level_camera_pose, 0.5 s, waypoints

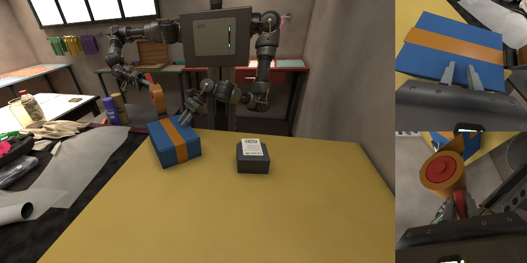R -280 337 999, 87 39 -29, -22 84 49, 23. L -112 446 778, -67 67 -33, -44 0 90, 30. Base. Camera 1366, -4 54 84, 100 8 0
R430584500587539471478584549023 L472611445433567467456500590030 B500500500

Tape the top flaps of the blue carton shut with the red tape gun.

R430584498586542472477582552000 L472614444435569468456500590030
